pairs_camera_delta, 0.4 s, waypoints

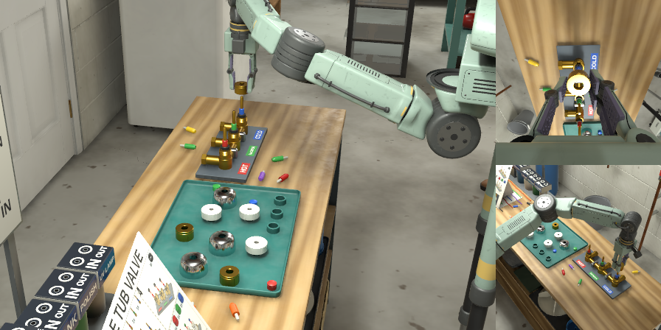R -17 -222 1903, -1 88 47, 98 11 -19, 37. Camera 869, 1 -88 -47

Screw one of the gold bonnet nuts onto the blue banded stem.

position x=+1 y=+24 z=+13 grip=-37
